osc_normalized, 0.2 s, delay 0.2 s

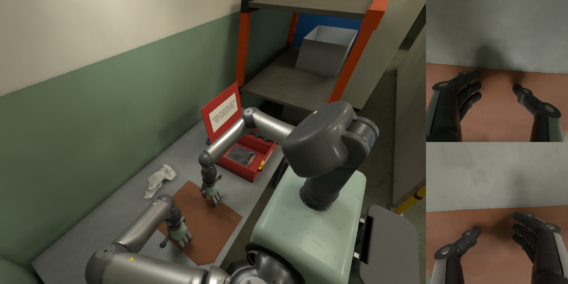R 462 -139 25, -2 0 -100, -100 1 2, 56, tips 0 -38 145, 23 36 147, 0 36 147, -23 36 147. L 458 119 25, -1 0 -100, 100 -3 -1, 56, tips 0 38 144, 23 -35 146, 0 -36 146, -23 -36 146. Base. Camera 102 329 1016, 43 -59 -69, -82 -58 -1

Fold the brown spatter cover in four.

[0.001, 0.001, -0.022, 0.000, 0.000, 0.000, 0.10, 0.000, 0.000, 0.000, 0.000, 0.000, 0.000, 0.000, 0.000, 0.000, 0.000, 0.000, 0.000, 0.000, -0.003, -0.015, 0.000, 0.000, 0.000, 0.11, 0.000, 0.000, 0.000, 0.000, 0.000, 0.000, 0.000, 0.000, 0.000, 0.000, 0.000, 0.000, 0.000, 0.000, 0.000]
